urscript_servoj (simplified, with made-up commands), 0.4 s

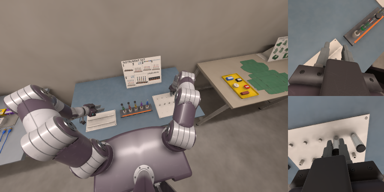R joints 29 68 24 50 0 38 -30, 497 -433 49, 0 0 -100, 0 -100 0, 18. L joints 34 25 47 96 -96 -42 17, 421 248 179, 43 -52 -74, -76 -65 1, 34. Torso joints 852. Base. Camera 11 -16 886, 53 -12 -84, -23 -97 0
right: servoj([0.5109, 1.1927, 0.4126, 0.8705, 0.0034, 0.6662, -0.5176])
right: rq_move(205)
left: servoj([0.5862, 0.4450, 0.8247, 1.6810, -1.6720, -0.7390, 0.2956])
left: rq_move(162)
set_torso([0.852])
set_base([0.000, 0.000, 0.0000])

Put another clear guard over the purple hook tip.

right: servoj([0.4613, 0.9545, 0.4974, 1.0615, 0.0035, 0.6276, -0.4680])
right: rq_move(254)
left: servoj([0.5871, 0.4450, 0.8248, 1.6811, -1.6725, -0.7394, 0.2952])
set_base([0.000, 0.000, -0.0002])
